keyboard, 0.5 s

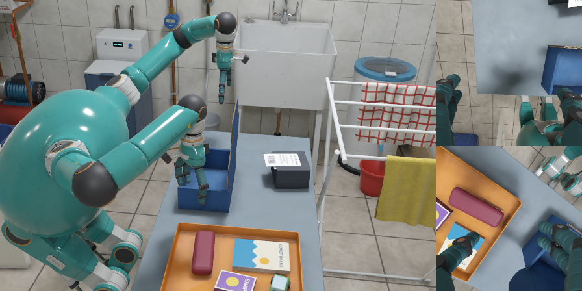R -55 735 1008, 0 100 0, -51 -1 86, 80, tips 0 -50 146, 12 47 147, -12 47 147. L 31 667 1493, 0 100 0, -11 0 -99, 126, tips 0 75 145, 12 -74 147, -12 -74 147. Base. Camera 902, 1 51 86, 100 -2 0

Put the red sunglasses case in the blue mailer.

R> d12 f36 s26 q20 x5 thumb 0 4 -1 index 0 -1 0 middle 0 -1 0
